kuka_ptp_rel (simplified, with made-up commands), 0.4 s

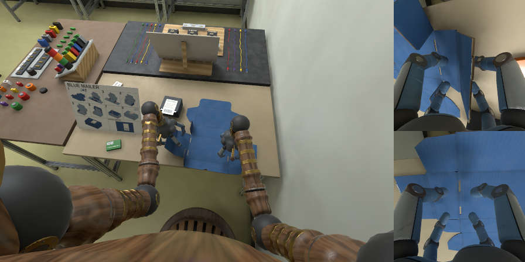R joints -20 4 4 94 -1 -97 -27, 553 -108 55, 0 0 -100, 73 68 0, 75, tips 0 -47 179, 47 0 179, 0 47 179, -48 0 179. L joints -33 9 48 87 13 -98 -60, 579 217 44, -2 -35 -94, -68 69 -25, 75, tips 0 47 179, 47 0 178, 0 -47 179, -47 0 178. Torso joints 572. Base. Camera 102 11 1019, 49 8 -87, 16 -99 0

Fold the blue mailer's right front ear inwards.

R: GRIP(74.4)
L: PTP_REL {A1 0.05, A2 -0.10, A3 -0.01, A4 0.18, A5 0.07, A6 -0.13, A7 -0.01}
L: GRIP(75.2)
